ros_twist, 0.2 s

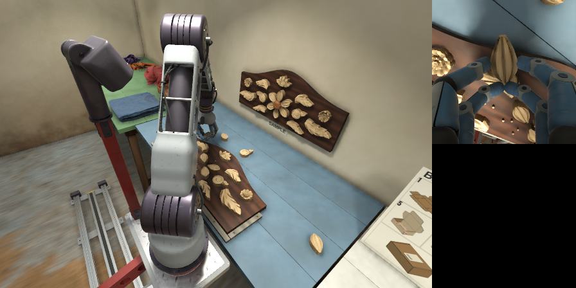R 668 405 73, 1 2 -100, 57 -82 -1, 30, tips 18 -23 147, 18 23 147, -18 7 142, -18 -7 142. Base. Camera 203 -312 669, 47 64 -60, 81 -58 1

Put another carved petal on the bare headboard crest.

twist: {linear: {x: -0.225, y: -0.185, z: 0.004}, angular: {x: 0.02, y: 0.01, z: -0.86}}
gripper: {position: 0.015}
thumb: {thumb_x: 0.000, thumb_y: 0.000, thumb_z: 0.000}
index: {index_x: 0.000, index_y: 0.000, index_z: 0.000}
middle: {middle_x: 0.000, middle_y: 0.000, middle_z: 0.000}
ring: {ring_x: 0.000, ring_y: 0.000, ring_z: 0.000}
cmd_vel: {linear: {x: 0.000, y: 0.000}, angular: {z: 0.00}}
